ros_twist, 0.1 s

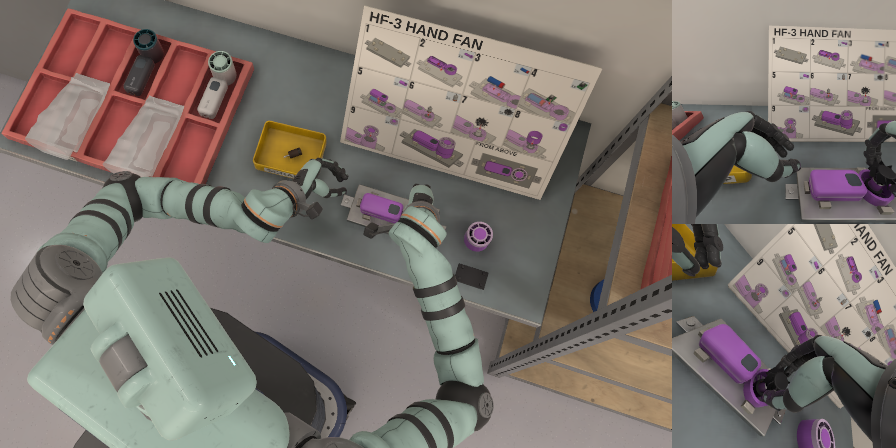R 544 -99 64, 0 0 -100, 95 30 -1, 30, tips 13 17 104, 17 59 105, 3 60 105. L 503 41 104, 41 -59 -70, -82 -58 0, 13, tips 13 -27 104, 18 -52 105, 3 -52 105. Base. Camera 146 -215 1263, 24 18 -95, 56 -83 -2

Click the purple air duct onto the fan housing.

right_twist: {linear: {x: -0.002, y: 0.002, z: -0.029}, angular: {x: 0.00, y: 0.00, z: 0.00}}
right_gripper: {position: 0.016}
right_thumb: {thumb_x: 0.000, thumb_y: 0.000, thumb_z: 0.000}
right_index: {index_x: 0.000, index_y: 0.000, index_z: 0.000}
right_middle: {middle_x: 0.000, middle_y: 0.000, middle_z: 0.000}
left_twist: {linear: {x: 0.000, y: 0.000, z: 0.000}, angular: {x: 0.00, y: 0.00, z: 0.00}}
left_gripper: {position: 0.013}
left_thumb: {thumb_x: 0.000, thumb_y: 0.000, thumb_z: 0.000}
left_index: {index_x: 0.000, index_y: 0.000, index_z: 0.000}
left_middle: {middle_x: 0.000, middle_y: 0.000, middle_z: 0.000}
cmd_vel: {linear: {x: 0.000, y: 0.000}, angular: {z: 0.00}}
